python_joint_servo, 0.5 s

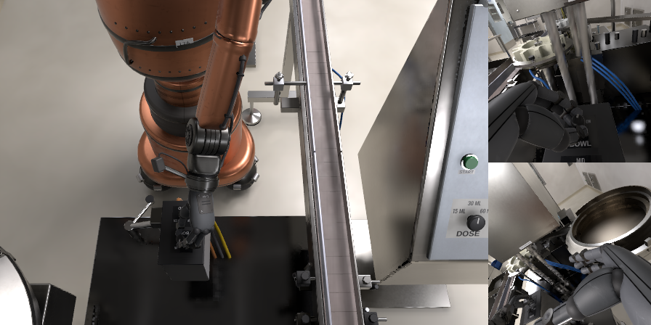R joints 31 15 -13 130 -86 -54 117, 430 -278 1288, 38 90 -24, 86 -43 -28, 81, tips 13 -10 103, 18 89 104, 3 90 105, -11 90 102. L joints 3 78 0 73 5 -23 18, 683 72 1004, 30 -50 -81, -90 -43 -7, 11, tips 13 -27 104, 20 -51 106, 5 -49 105, -9 -37 47. Torso joints 360. Camera 934 195 1842, -45 1 -89, 1 100 0
right.servo_j([0.535, 0.265, -0.229, 2.269, -1.500, -0.948, 2.033])
right.gripper.move(0.081)
right.move_thumb(0.013, -0.010, 0.103)
right.move_index(0.018, 0.089, 0.104)
right.move_middle(0.003, 0.090, 0.105)
right.move_ring(-0.011, 0.090, 0.102)
left.servo_j([0.060, 1.355, 0.001, 1.281, 0.083, -0.398, 0.317])
left.gripper.move(0.011)
left.move_thumb(0.013, -0.027, 0.104)
left.move_index(0.020, -0.051, 0.106)
left.move_middle(0.005, -0.049, 0.105)
left.move_ring(-0.009, -0.037, 0.047)
torso.move(0.360)

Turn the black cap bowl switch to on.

right.servo_j([0.536, 0.266, -0.230, 2.267, -1.502, -0.949, 2.035])
left.servo_j([0.414, 1.472, 0.526, 1.075, -0.595, 0.016, 0.189])
left.gripper.move(0.000)
left.move_thumb(0.012, -0.038, 0.100)
left.move_index(0.018, -0.043, 0.103)
left.move_middle(0.005, -0.044, 0.103)
